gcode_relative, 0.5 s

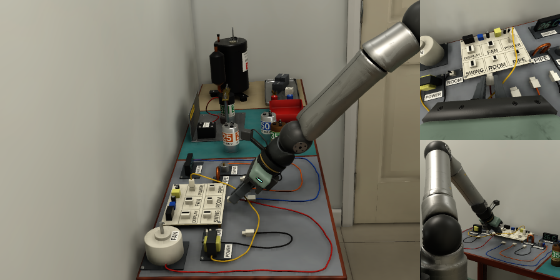R 684 190 48, 68 -9 -73, -16 -99 -3, 16. Camera 590 1291 700, 12 -91 -41, -99 -9 -8

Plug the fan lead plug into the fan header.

G91 G1 X38.8 Y-10.3 Z46.1 A26.0 B24.7 C-15.6 S0.0
